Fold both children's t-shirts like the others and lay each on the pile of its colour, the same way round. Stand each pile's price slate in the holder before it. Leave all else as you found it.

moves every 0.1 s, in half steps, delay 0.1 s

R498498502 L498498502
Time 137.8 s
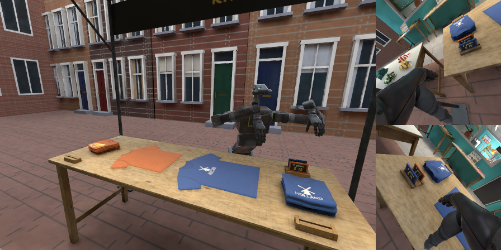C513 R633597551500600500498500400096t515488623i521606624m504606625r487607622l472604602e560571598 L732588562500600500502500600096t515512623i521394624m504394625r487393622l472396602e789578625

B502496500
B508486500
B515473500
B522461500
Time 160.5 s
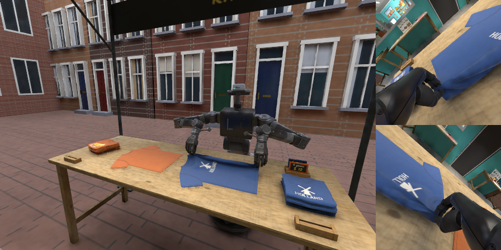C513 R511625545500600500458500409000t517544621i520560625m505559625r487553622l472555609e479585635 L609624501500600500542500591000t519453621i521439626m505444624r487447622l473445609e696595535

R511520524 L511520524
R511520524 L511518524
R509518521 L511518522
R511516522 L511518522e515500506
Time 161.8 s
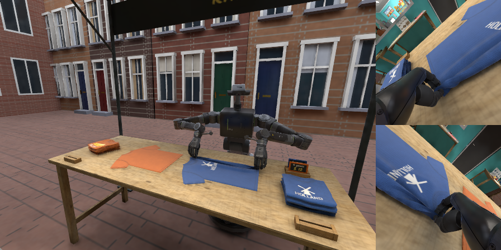C513 R515632554500600500458500409000t517544621i520560625m505559625r487553622l472555609e478588640 L613632509500600500542499591000t519453621i521439626m505444624r487447622l473445609e701597539

R503498506t504534480i499474489 L503500505t502468480
R505498509t502523488i500481493m500491497r500502500l500502500 L505500507t500479489i499520493m499507497r500498500l499498500
R506498513t499502499i500493498m499499499r500507500l500507500 L507500511498500502500t497500499i500507497m499499499r500493500l499493500
R506498515t497491502i499499499m499500500l500506500 L506498513t496511503i500503499m499497501l500493500
R506498515t497483502i499505499m500507500r500509500l500509500 L506498513t495519503i501496499m500491500r500491500l500492500
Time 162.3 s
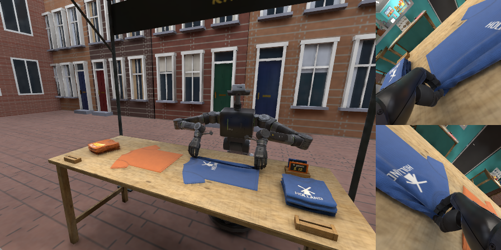C513 R516632555500600500458500409002t517543622i522560626m504559625r487557622l472559609e478588642 L614632510500600499542501591000t519455621i521439626m504442625r487443622l472441609e703597539

R504496513t498488502i499502500m500502500r500502500l501502500 L506498513t495515503i500499500m500496501r500497500l500497500
R505496511t499489501i500506500m500506500r500506500l501506500 L506498513t498513501i500493500m500493500r500493500l500493500
R507496511t500497500i500502500m500502500r500503500l500503500 L506496513t500503500i500498500m500498500r500497500l500497500
R506494513t500494500i500507500m500508500r500509500l500509500 L504494513t501505500i500493500m500494500r500492500l500492500
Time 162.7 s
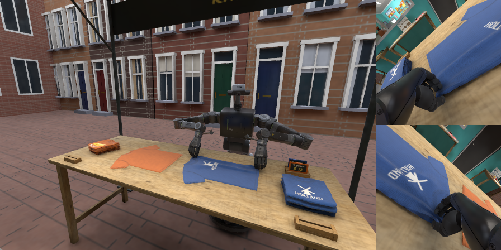C513 R517632558500600500458500409022t515527624i521565625m504565625r487565622l473567609e478588643 L615632513500600499542501591024t514474625i521435625m504434625r487435622l472433609e704597540

R506492513t500499500i500502500m500502500r500503500l500503500 L504494513t501500500i500498500m500498500r500497500l500497500
R506490513t500494500i500507500m500506500r500507500l500507500 L506492513t500506500i500493500m500493500r500493500l500492500
R507488511t500498500i500502500m500502500r500502500l500502500 L507488511t500501500i500498500m500498500r500498500l500498500
R505484511t500493500i500507500m500507500r500507500l500507500 L507482511t500507500i500493500m500494500r500494500l500493500
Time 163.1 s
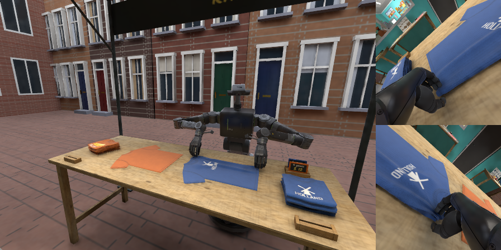C513 R518631560500600500458500409031t515524624i521570625m504570625r487571622l472573609e477587644 L616631515500600499542501591032t515476625i521430625m504429625r487429622l472427609e705596541

R503476508t500498500i500502500m500502500r500502500l500502500 L505476509t500502500i500498500m500499500r500498500l500499500
R503464506t501494500i500507500m500506500r500506500l500506500 L501464506t500507500i500493500m500493500r500493500l500493500
R502454502t501490500i500510500m500510500r500510500l500509500 L500454502t500511500i500490500m500489500r500490500l501493500
R497446492t500490500i500510500m500510500r500510500l501508500 L495444491i500490500r500490500l500490500
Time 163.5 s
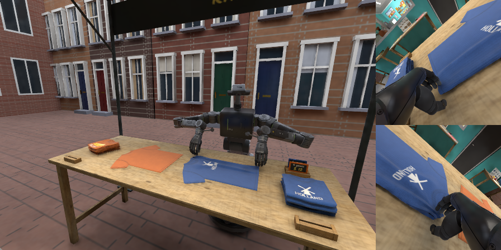C513 R518624562500600500458500409046t515517624i521578625m504577625r487578622l472580610e477585644 L616624516500600499542501591047t515484625i521422625m504422625r487421622l472420609e704594540

R493442481t500493500m500507500l501505500 L493440481
R485442466l500503500e502474472 L485442466
R478446453 L478448453
R470458439 L472458440
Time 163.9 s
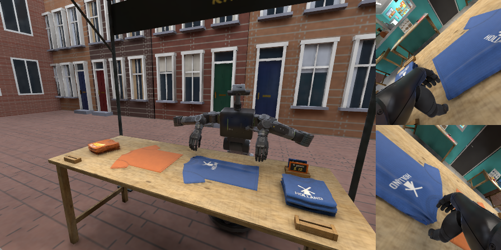C513 R516614556500600500458500409059t515510624i521584625m504584625r487585622l473586610e478580639 L614614511500600500542500591059t515490625i521416625m504416625r487416622l472413609e699590536

R469472435 L471470435
R480482457 L480482457500500500500
R492490483 L492492485
R502496502
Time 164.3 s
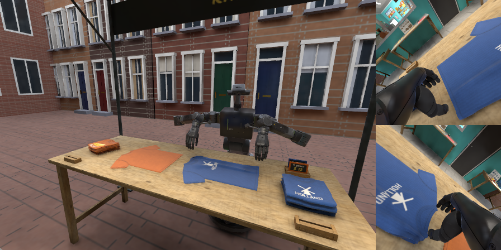C513 R511609545500600501458501409059t515510624i521584625m504584625r487585622l472587610e479579632 L609609500500600501542499591060t515490625i521416625m504416625r487415622l472413609e693589532

hold
hold
L500500500
hold
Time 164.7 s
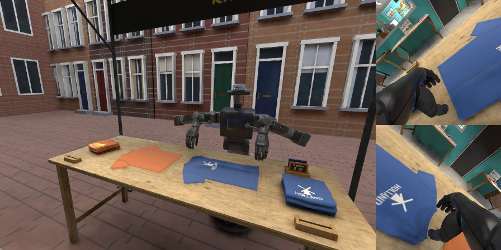C513 R511609546500600500458500409059t515510624i521584625m504584625r487585622l472587610e479579633 L609609501500600500542500591060t515490625i521416625m504416625r487415622l472413609e693589532

R500500500 L500500500
hold
hold
hold
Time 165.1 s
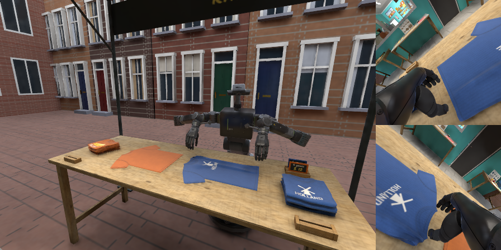C513 R511610545500600500458500409059t515510624i521584625m504584625r487585622l472587610e479579633 L609610500500600500542500591060t515490625i521416625m504416625r487415622l472413609e693590532

R492498483 L490500482
R485500462m500499500 L479500463m500501500e477496489
R479506445 L471504449
R478510440t500502500i500499500r500499500l500499500 L470510443t500499500i500501500r500501500l501501500
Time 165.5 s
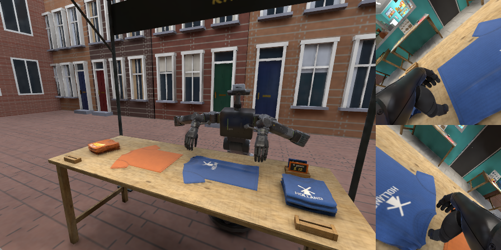C513 R508611537500600500458501409059t515510624i521584625m504584625r487585622l472587610e480580628 L605611492500600500542500591059t515491625i521416625m504417625r487415622l472413609e689589531

R478516438t500501500 L470516443
R480520441 L469520445l500501500
R481526445i500499500m500499500r500499500l500499500 L473526450t501495500i500503500m500502500r500501500l500501500
R482530453t500501500 L476532454t500499500i500501500m500501500
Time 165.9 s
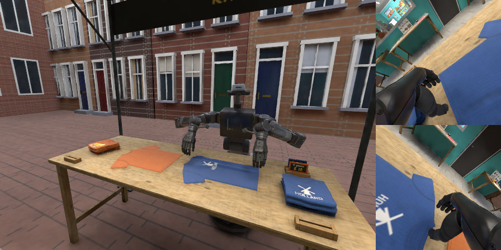C513 R504615526500600501458501409058t515510624i521583625m504583625r487584622l472586610e483582620 L599615482500600500542500591057t515489625i521417625m504417625r487416622l472415609e681591528

R485536462 L483536463
R488540470 L486540472
R491546479 L491546481t500501500
R494550485 L492550485
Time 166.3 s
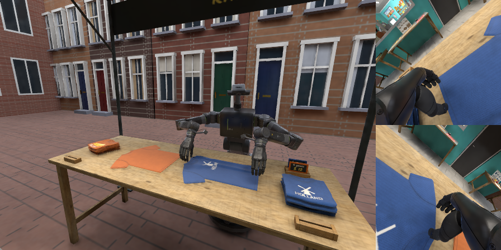C513 R501623519500600501458501409056t515511624i521583625m504583625r487583622l472585610e485585616 L596624475500600500542500591056t515489625i521418625m504418625r487417622l473415609e677594528

R495550489 L495550489e495516503
R499542494 L497544494
R500524498 L500524498
hold
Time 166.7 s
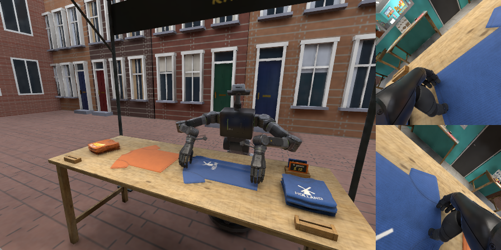C513 R501632517500600500458500409056t515511624i521583625m504583625r487583622l472585610e486589615 L595633473500600500542500591056t515489625i521418625m504418625r487417622l473415609e677597529

hold
R502498502
hold
hold
hold
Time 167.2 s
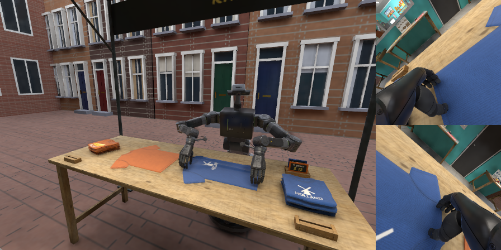C513 R501632517500600500458500409056t515511624i521583625m504583625r487583622l472585610e486589615 L595632474500600500542500591056t515489625i521418625m504418625r487417622l473415609e677598529

R502496502 L502496502
hold
hold
R500496502
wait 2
R502498502 L500498502
R502502502 L500502502
R502504502 L500504502
R500506502 L502506502
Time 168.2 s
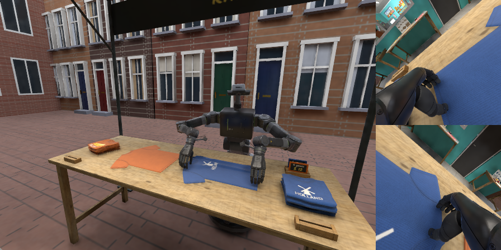C513 R501633517500600500458500409056t515511624i521583625m504583625r487583622l472585610e486589615 L595633474500600500542500591056t515489625i521418625m504418625r487417622l473415609e677598529

R500506500 L502504502
R502506502 L502504502
R502504502 L500504502
R502504502 L500504502
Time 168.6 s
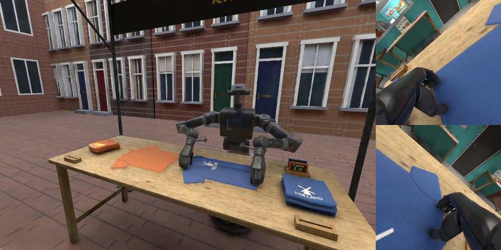C513 R501634517500600500458500409056t515511624i521583625m504583625r487583622l472585610e486590615 L595634474500600500542500591056t515489625i521418625m504418625r487417622l473415609e677598529

R500504502 L500506502
R500506502 L502506502
R500508502
hold
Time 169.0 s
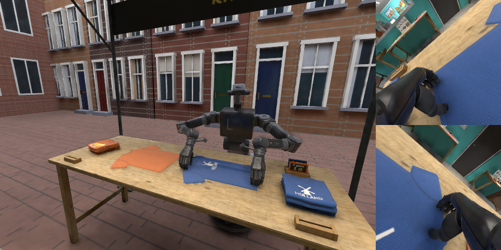C513 R501635517500600499458500409056t515511624i521582625m504582625r487583622l472585610e487590615 L595635474500600499542501591056t515489624i521418625m504418625r487417622l473415609e677599529

L500506502m501500500
hold
Lt501500500
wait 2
Ri500499500r500495500l500496500 Lt500499500r500505500l500505500
R502506502t501517498i500492499m500496499r500494500l500494499 Lt501484499i500508500m500504500r500506500l500506500
Rt502532494i500483498m500491499 Lt502469494i500516498m500508499
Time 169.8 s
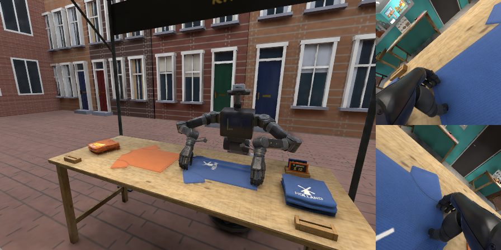C513 R501635517500600500458500409053t515513624i521581625m504582625r487579622l472581610e487590615 L595635474500600500542500591054t515487624i521419625m504418625r487421622l473420609e677599529

Rt504542487i499477496m500487498r500496500l500497500 Lt504459488i499522496m500512498r500504500l500503500
R500504502t503535487i499479495m500486498r500493500l500494500 Lt504465487i499522495m500514498r500507500l500507500
Rt501515495i500486497m500489499r500490500l500490500 L502504502t501485495i500513498m500511499r500510500l500510500
R499502504t499498503i500494499r500489500l500489500 Lt499503503i500506500r500510500l500510500
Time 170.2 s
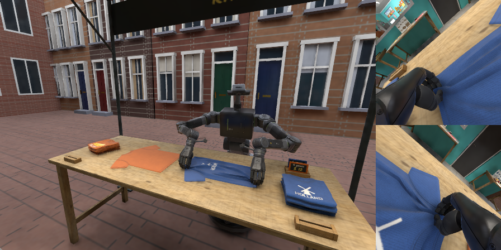C513 R501635517500600500458500409000t518550615i520562622m504567623r487573622l472575609e487590615 L595635474500600500542501591001t518451615i520437623m505432623r487427622l472425609e677599529

Rt498491505i500496500m500498501r500491500l500491500 L503504505t499509505i500503500m500502501r500509500l500508500
R499506504t498489506i500498501r500493500l500493500 Lt498510505i500502500m500502501r500507500l500506500
Rt498489505m500500502 L502506502t499509504i500500501r500505500l500505500
Rt499491504i500501502r500497500l500497500 Lt499508503i500498501m500500501
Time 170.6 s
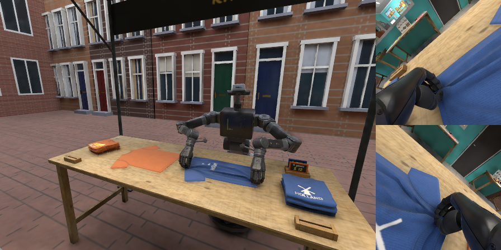C513 R501635517500600499458499409006t516541621i520560624m504563624r487562622l472563609e487590615 L595635474499600499542501591006t516459621i521440623m505437624r487438622l472436610e677599529

Rr500497500l500498500 L502508502t499508503i500498501r500502500l500502500
Rt499493502i500502501m500501501r500499500l500499500 Lt499508502i500497501r500500499l500500499
Rt499490502i501506501m500504501r500505500l500505500 Lt499511502i500494501m500496501r500495500l500495500
Rt499485502i501510501m500508501r500510500l500510500 Lt499516503i500490502m499492502r500490500l500490500
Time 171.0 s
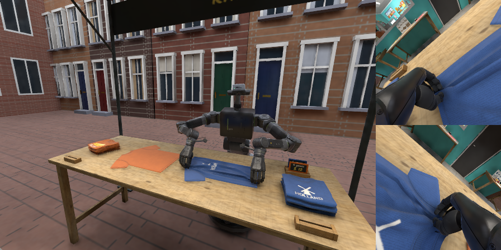C513 R501635517500600499458499409013t516535623i521562625m504564625r487563622l472565609e487590615 L595635474499600499542501591012t516464622i521438624m504436624r487437622l472435609e677599529

Rt499485502i500511501m500508501r500510500l500510500 Lt499516503i500489501m499492501r500489500l500489500
Rt499485502i500509501m500508501r500508500l500508500 L502508502t500515502i501490501m500492501
R500508502t500487501i500507500m500506500 L502508502t500513502i501492501m500494501
Rt500487502i500506500m500505500 Lt500513502i501494501m500495501
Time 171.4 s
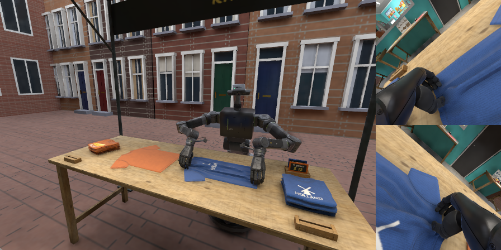C513 R501635517500600499458499409028t515527623i521570625m504572625r487572622l472574609e487590615 L595635473499600499542501591030t515473623i521429625m504429625r487428621l472426609e677599529

R501506504t500487502i500506500 Lt500512502
Rt500495501i500502500m500501500r500495500l500495500 L503508505t500503501i500499500m500499500r500505500l500504500
Rt501513498i500492499m500496499 Lt501488498i499508499m500504499l500505500
Rt503530491i500482497m500491498 L503506505t503473492i499516497m500508498
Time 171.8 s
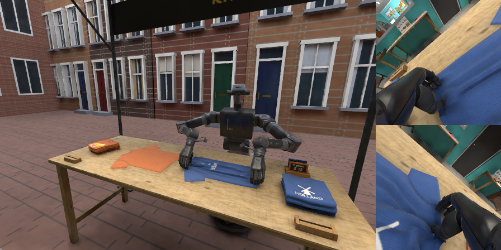C513 R501635517500600500458500409028t515528623i521570625m504572625r487568622l472570609e487590615 L595635474500600500542500591027t515471623i521431625m504429625r487432621l472430609e677599529

Rt505542481i499476493m500487496 Lt505461484i499522494m500511497r500502500
Rt504534483i499480493m500488497r500498500l501498500 Lt505466483i499520493m500512497r500503500l500503500
Rt503520489m500491498r500496500l501496500 Lt503481490m500509498r500505500l500505500
Rt502516492i500486496m501494499r500495500l500495500 L501504504t502486493i500513496m500506499r500505500l500505500
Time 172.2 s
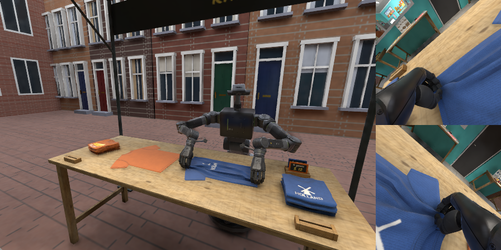C513 R501635517500600500458500409000t517548618i520561623m504563623r487565622l473567609e487590615 L595635474500600500542501591000t516452618i520439623m504438623r487436621l472434609e677599529

R500504502t501512495i500488497m501495500r500495500l500495500 Lt501491497i500511498m500504500r500505500l501505500
R498506502t500506498i500491498m500497500l500496500 L502506502t500498500i500507499m500502501
Rt500501501i500494499m500498500r500497500l500497500 Lt500501501i500505499r500503500l500503500
Rt499498502i500496500r500497500l500497500 L502508502t499503502i500504499r500503500l500503500
R500508502t499495503i500497500m500499500 Lt499505503i500502500m500500501
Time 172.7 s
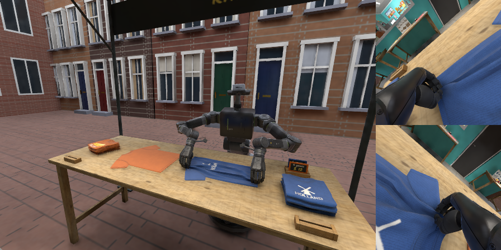C513 R501635517500600499458499409001t517545620i521560624m504562624r487560622l472561609e487590615 L595635474499600499542501591001t516455620i520440624m504439624r487441622l472439609e677599529

Rt499500500i500496499m500498500
Rt500501500r500499500l500499500 Lt500503501r500501500l500501500
Rt501512495i500492498m500496499 Lt501493497i500506498m500502499r500501500l500502500
R501506504t503525487i499485494m500492497 Lt502483492i500511496m501505498
Rt504531481i499481492m500490496r500499500 Lt504472484i500517493m501509496r500501500
Rt505532480i499480491l500499500 Lt505468480i499520491m501510496
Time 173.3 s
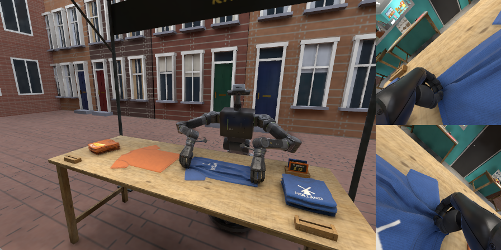C513 R501635517500600499458499409000t516544621i520559624m504560624r487558622l472560609e487590615 L595635473499600499542501591000t516457621i521442624m504441624r487443621l472442609e677599529

Ri500479491m501490496r500498500 Lt505468480
Rl500498500 Lt505467480i499521491r500501500
Rt507532480i503478491m501490496 Lm500508497l500501500
Rr500499500 Lt506467479i501523490m500509496r500502500
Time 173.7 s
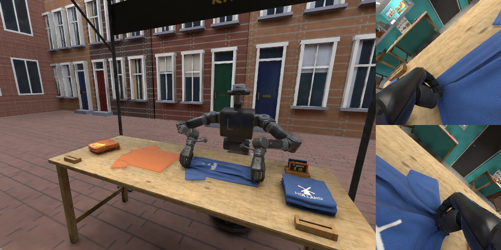C513 R501635517500600499458499409000t515545621i519559624m504559624r487556622l472558609e487590615 L595635474499600499542501591000t517456621i523441625m505443623r487444622l472442609e677599529

R499508504i501477490m500489496l500499500 Lt504467479l500502500
Rt503533479r500498500l500499500 Lt504467479i495522490m500510496
Lr500501500
Ri498477490m501489495 Ll500501500
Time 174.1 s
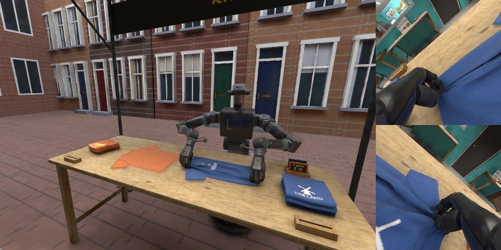C513 R501635517500600499459499409000t516545621i520559625m503559625r487554622l472557609e487590615 L595635474499600499542501591000t515453620i525444624m503443624r487446622l472444609e677599529

R497508504 Li495521491r500501500
R497502506l500499500 L503500505
R499492508t505534479m501489495 L505492505m501511496
R499482510i500476489 L507482507502500498500t507468479i498523489r500501500l500501500
